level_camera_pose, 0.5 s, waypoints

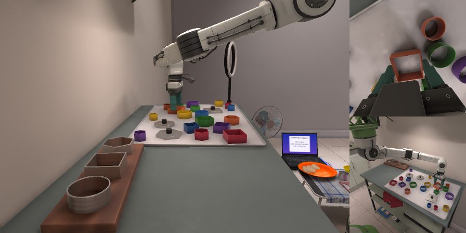R 0 251 1202, 0 100 0, 32 0 95, 69. Base. Camera 289, -1 25 97, 100 3 0
R500563550500600500532500595069 B500500500

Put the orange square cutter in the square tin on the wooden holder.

R500556550500600500532500595065
